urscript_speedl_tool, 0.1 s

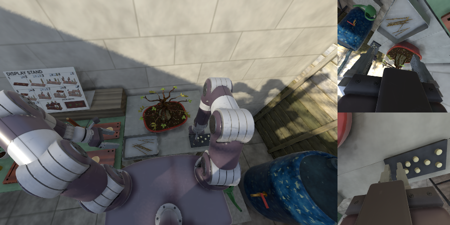R 180 829 352, 0 100 8, 100 0 -3, 18. L -306 655 256, 62 77 18, -52 23 82, 94. Base. Camera 881, 0 83 55, 100 0 0

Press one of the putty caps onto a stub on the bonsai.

speedl(in_tool([-0.110, 0.009, -0.001, 0.04, -0.01, -0.61]), a=5) # right
rq_move(206) # right
speedl(in_tool([0.000, 0.000, 0.000, 0.00, 0.00, 0.00]), a=5) # left
rq_move(0) # left
set_base([0.000, 0.000, 0.00])
